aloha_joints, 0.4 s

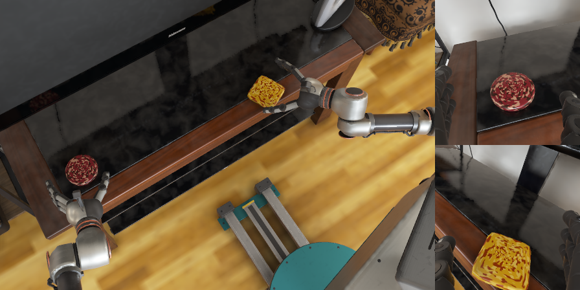R joints 2 52 -34 124 -12 -32 128, 583 -272 741, 89 32 -31, 42 -85 33, 126, tips 0 -75 145, 23 74 147, 0 74 147, -23 74 147. L joints 89 53 -119 74 -100 -7 -84, 770 334 740, 85 -35 -39, -44 -88 -18, 126, tips 0 76 145, 23 -74 147, 0 -74 147, -23 -74 147. Torso joints 510. Base. Camera 259 308 1891, 26 -26 -93, -71 -70 0
[1.546, 0.917, -2.078, 1.297, -1.750, -0.115, -1.469, 1.00, 0.000, 0.076, 0.145, 0.023, -0.074, 0.147, 0.000, -0.074, 0.147, -0.023, -0.074, 0.147, 0.028, 0.908, -0.589, 2.159, -0.207, -0.552, 2.230, 1.00, 0.000, -0.075, 0.145, 0.023, 0.074, 0.147, 0.000, 0.074, 0.147, -0.023, 0.074, 0.147, 0.510, 0.000, 0.000, 0.000]

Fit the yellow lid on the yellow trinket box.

[1.488, 0.863, -2.100, 1.193, -1.814, -0.295, -1.397, 1.00, 0.000, 0.076, 0.145, 0.023, -0.074, 0.147, 0.000, -0.074, 0.147, -0.023, -0.074, 0.147, -0.095, 0.714, -0.469, 2.158, -0.327, -0.645, 2.314, 1.00, 0.000, -0.075, 0.145, 0.023, 0.074, 0.147, 0.000, 0.074, 0.147, -0.023, 0.074, 0.147, 0.511, 0.000, 0.000, 0.000]
